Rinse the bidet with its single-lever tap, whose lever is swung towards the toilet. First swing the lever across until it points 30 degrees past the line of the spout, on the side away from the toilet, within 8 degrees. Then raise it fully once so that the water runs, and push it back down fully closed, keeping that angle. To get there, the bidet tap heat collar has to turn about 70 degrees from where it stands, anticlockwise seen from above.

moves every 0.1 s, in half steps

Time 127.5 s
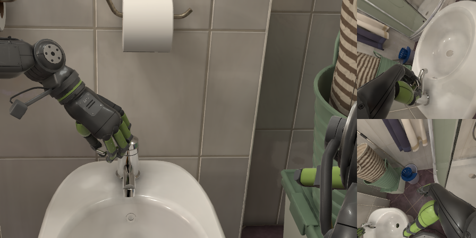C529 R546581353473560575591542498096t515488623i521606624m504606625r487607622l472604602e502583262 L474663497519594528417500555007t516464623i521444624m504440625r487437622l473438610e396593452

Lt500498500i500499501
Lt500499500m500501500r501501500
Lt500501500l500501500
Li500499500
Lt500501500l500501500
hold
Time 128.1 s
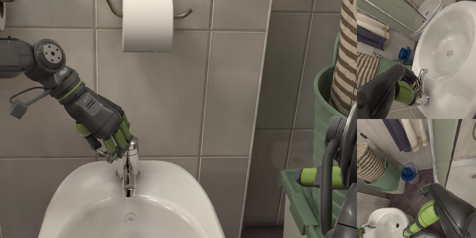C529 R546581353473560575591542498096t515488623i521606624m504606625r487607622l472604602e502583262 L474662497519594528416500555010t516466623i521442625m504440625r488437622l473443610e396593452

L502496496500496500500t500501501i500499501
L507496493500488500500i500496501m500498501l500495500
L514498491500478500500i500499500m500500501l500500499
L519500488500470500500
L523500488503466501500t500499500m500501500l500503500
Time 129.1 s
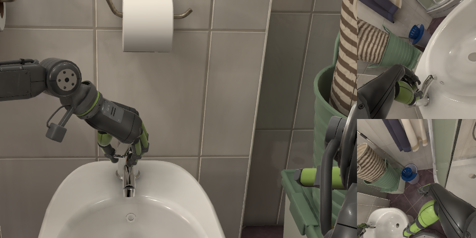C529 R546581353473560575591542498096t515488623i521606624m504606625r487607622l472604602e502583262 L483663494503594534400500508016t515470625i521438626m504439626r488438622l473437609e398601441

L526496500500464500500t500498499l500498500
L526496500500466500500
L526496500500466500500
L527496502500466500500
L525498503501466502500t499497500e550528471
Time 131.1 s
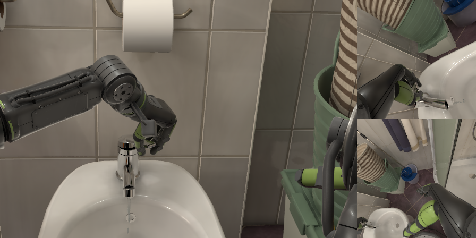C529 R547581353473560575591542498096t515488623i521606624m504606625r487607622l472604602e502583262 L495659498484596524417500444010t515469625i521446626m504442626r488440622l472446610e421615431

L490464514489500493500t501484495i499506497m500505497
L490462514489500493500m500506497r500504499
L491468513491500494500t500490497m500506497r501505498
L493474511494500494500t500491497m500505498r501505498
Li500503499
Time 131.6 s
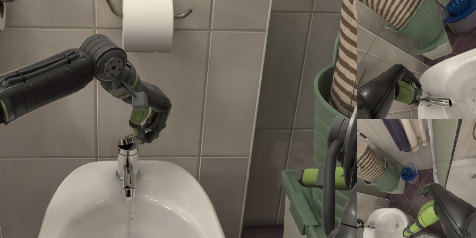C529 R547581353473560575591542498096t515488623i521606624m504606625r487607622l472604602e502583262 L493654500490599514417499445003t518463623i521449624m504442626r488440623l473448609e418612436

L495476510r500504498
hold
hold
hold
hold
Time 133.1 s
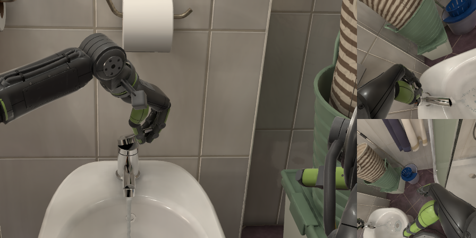C529 R547581353473560575591542498096t515488623i521606624m504606625r487607622l472604602e502583262 L493653500490599514417499445003t519463623i521448624m504441627r487440622l473448609e418612437

hold
L496482509504498500500t499495498i500502499m500503498r500501500
L498486508t499500500i500501500m500501500r500501500
L499488506506498501500t500502500i500498500m500498500r500498500l500498500
L499490503506498501500t499504500i500496500m500496499r500496500l500495500
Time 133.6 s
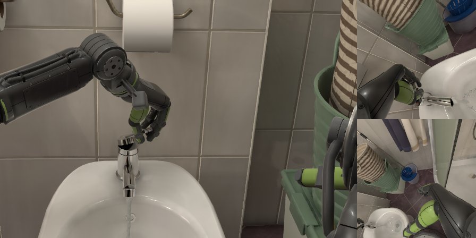C529 R547581353473560575591542498096t515488623i521606624m504606625r487607622l472604602e502583262 L493653500489598515417500444008t520466624i521446625m504438628r487440622l473447609e418612437

L500486500t498510500i500486501m500494498r500491500l500484500
L501480497t496517500i500479500m500487498r500487500l500479500
L500474496t495517500i500481500m500489499r500491500
L491472494t497508500i500492499m500494499r500495500
L468476499501500502500t499499500i500499500l500497500
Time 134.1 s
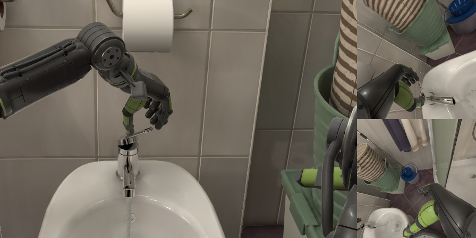C529 R547581353473560575591542498096t515488623i521606624m504606625r487607622l472604602e502583262 L491647500489598517417500444044t515484624i521425625m504426625r487427622l473425609e417612437

R500498500 L449488502i500502500m500501500
L465506494504500502500t500496501
L495520484508500505500
L513528480509500506500
L517530478510500508500
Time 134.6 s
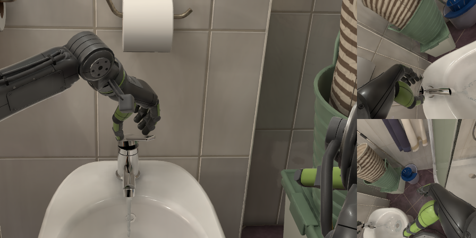C529 R546581353473560575591542498096t515488623i521606624m504606625r487607622l472604602e502583262 L487650498485596522417500444038t515479625i521427625m504426625r487427622l473424610e413612432

L513530480513500509500i500500501
L513530483511500507500e508506483
L510526486509500506500e501500497
L506520491506500506500e498498504
hold
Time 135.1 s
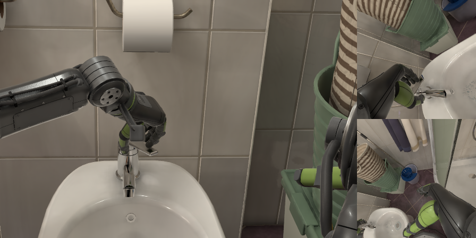C529 R546581353473560575591542498096t515488623i521606624m504606625r487607622l472604602e502582262 L489655495480593532417502444037t515479625i519429625m504427625r487427622l473424610e414613429

hold
Li502497500
Li502497501
L500512496i503496501
L502494489
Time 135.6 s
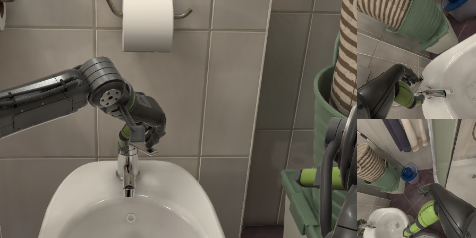C529 R546581353473560575591542498096t515488623i521606624m504606625r487607622l472604602e502583262 L489655495480593532418502443037t515479625i519428625m504427625r487427622l473424610e414613429

L507470481
L515442479i503498500
L518420477i500501500
L518414472
L516418473i498502499
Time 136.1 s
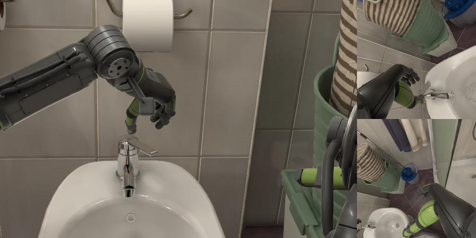C529 R546581353473560575591542498096t515488623i521606624m504606625r487607622l472604602e502583262 L493638488480593530417500444038t515479625i522426626m504427625r487427622l473424610e417614431

L513432480
L510450486i499500500
L506474491500500500500
hold
L500498500
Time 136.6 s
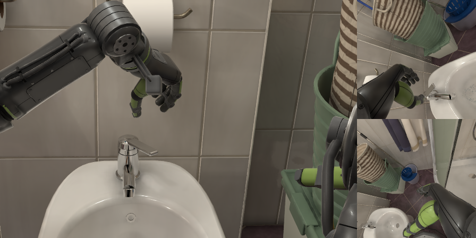C529 R546581353473560575591542498096t515488623i521606624m504606625r487607622l472604602e502583262 L495630485480593530417500444038t515479625i521426626m504427625r487427622l473424610e421614433

hold
hold
hold
hold
L501500502
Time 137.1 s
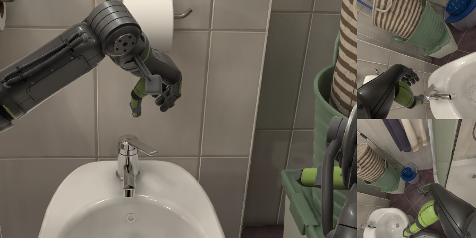C529 R546581353473560575591542498096t515488623i521606624m504606625r487607622l472604602e502583262 L495629485480593530417500444038t515479625i521426626m504427625r487427622l473424610e421614433

hold
hold
hold
hold
hold
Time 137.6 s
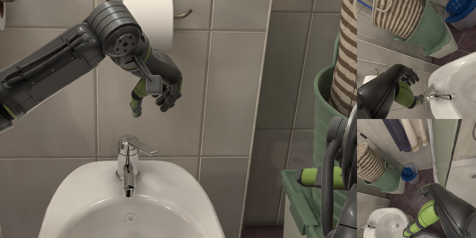C529 R546581353473560575591542498096t515488623i521606624m504606625r487607622l472604602e502583262 L495630486480593530417500444038t515479625i521426626m504427625r487427622l473424610e421614433

hold
hold
hold
hold
hold
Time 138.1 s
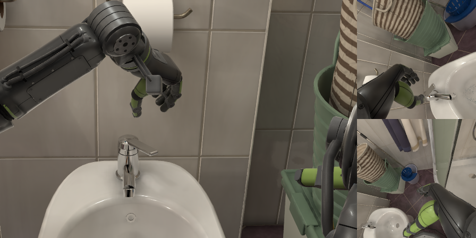C529 R546581353473560575591542498096t515488623i521606624m504606625r487607622l472604602e502583262 L495630486480593530417500444038t515479625i521426626m504427625r487427622l473424610e421614433

hold
hold
hold
hold
hold
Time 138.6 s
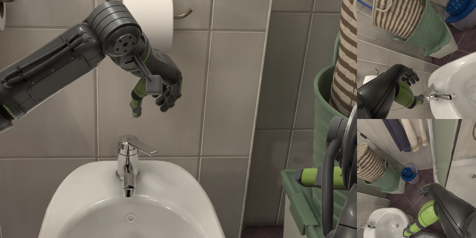C529 R546581353473560575591542498096t515488623i521606624m504606625r487607622l472604602e502583262 L495630486480593530417500444038t515479625i521426626m504427625r487427622l473424610e421614433

done
